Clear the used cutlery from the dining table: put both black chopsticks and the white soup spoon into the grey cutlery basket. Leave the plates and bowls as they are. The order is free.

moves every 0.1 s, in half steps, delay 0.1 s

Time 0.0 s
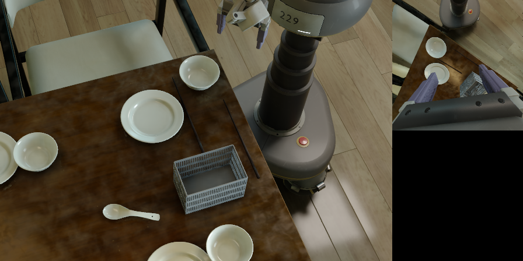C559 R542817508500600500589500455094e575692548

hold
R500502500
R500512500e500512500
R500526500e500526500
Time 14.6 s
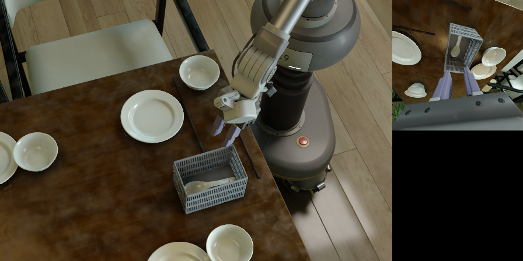C559 R529841451473592470573500432030e586741527

R473560556495432515500
R472582560504432509500
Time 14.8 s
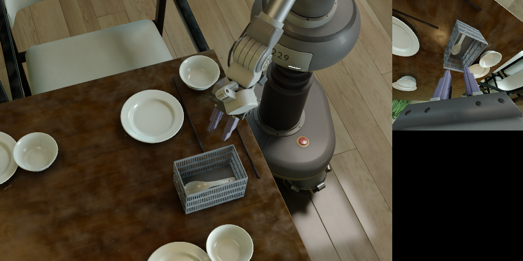C559 R527843454473589464582501443030e583740530

R475598562512432502500
R477610561517432495500
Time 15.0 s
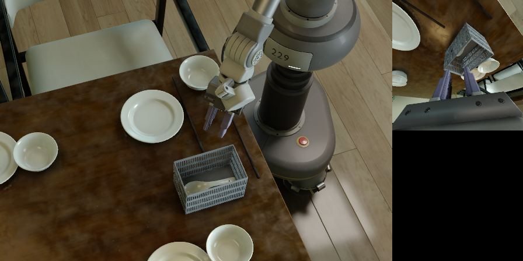C559 R525851460478589459593506462030e569741535

R481618559522432489500
R482620559521432487500
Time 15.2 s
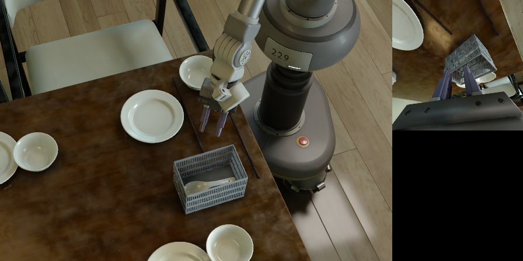C559 R523857463484590460597507476030e564742536

R485616555516434487500
R486608551511436489500
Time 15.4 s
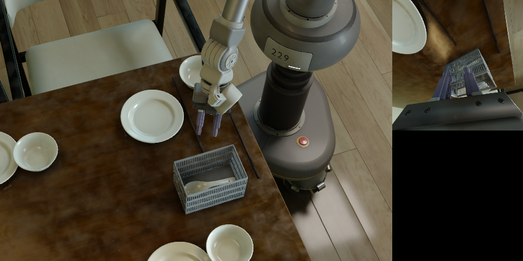C559 R522869469496594465600504499030e548751538

R490590540503444492500
R493572531499454496500
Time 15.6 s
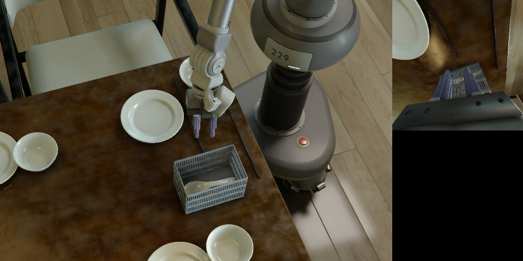C559 R521875472502594467599502512030e544754539

R497546519497470497500
R498524512497484499500
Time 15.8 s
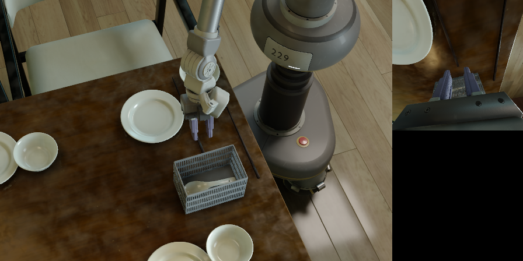C559 R520882475508594468597500526030e537760541

hold
hold
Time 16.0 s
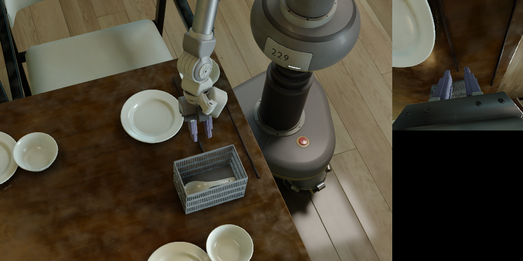C559 R520884476511594468595500532030e533763543

hold
hold
